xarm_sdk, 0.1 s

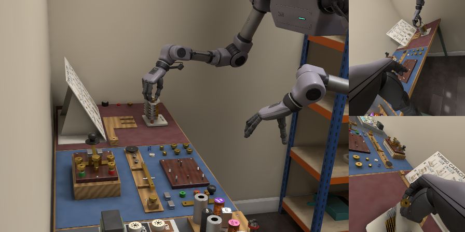R 497 -357 133, 4 2 -100, 94 34 4, 18, tips 15 31 124, 22 64 125, 5 63 125, -11 40 60, -27 37 56. L 369 289 189, 3 -4 -100, -64 77 -5, 96, tips 15 12 123, 26 -105 124, 5 -106 125, -16 -106 122, -40 -102 103. Base. Camera 1228 1324 721, -42 -84 -34, -90 43 5
right.set_servo_cartesian([497.5, -356.7, 132.5, 177.5, -0.3, 109.9])
right.set_gripper_position(157)
right.move_thumb(14.6, 30.7, 123.6)
right.move_index(21.9, 63.8, 125.5)
right.move_middle(5.0, 63.1, 124.8)
right.move_ring(-11.4, 40.0, 60.5)
right.move_little(-27.1, 37.5, 55.6)
left.set_servo_cartesian([368.7, 288.9, 188.6, -177.0, -0.1, -140.2])
left.set_gripper_position(850)
left.move_thumb(15.0, 12.0, 123.1)
left.move_index(25.9, -105.4, 124.4)
left.move_middle(5.0, -106.2, 125.3)
left.move_ring(-16.1, -106.3, 121.7)
left.move_little(-39.7, -102.0, 103.2)
base.move(0.0, 0.0, 0.0)

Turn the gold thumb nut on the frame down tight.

right.set_servo_cartesian([497.6, -357.4, 132.3, 177.1, 0.0, 86.4])
right.set_gripper_position(28)
right.move_thumb(16.0, 40.9, 120.2)
right.move_index(21.1, 54.5, 122.8)
right.move_middle(5.0, 57.1, 121.8)
right.move_ring(-11.4, 40.0, 58.2)
right.move_little(-27.1, 37.5, 54.6)
left.set_servo_cartesian([368.5, 288.8, 188.8, -177.0, 0.0, -140.2])
